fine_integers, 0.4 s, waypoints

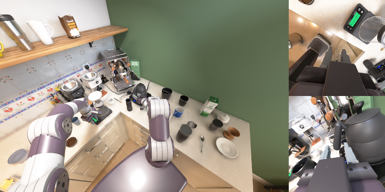R 601 -439 126, 99 0 -14, -4 -96 -27, 46. L 544 0 178, 7 -1 -100, 56 -83 4, 30. Base. Head -40 46. Camera 5 -54 849, 53 -45 -72, -64 -77 0
60055,-43894,12582,-22165,3104,-19321,4608,54392,7,17817,29769,9077,955,3032,0,0,0,-6987,8045

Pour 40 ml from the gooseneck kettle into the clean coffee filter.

63653,-43759,11599,-22090,3264,-19367,4608,54419,0,17798,29767,9076,959,3032,1,-4,-1,-6979,8044
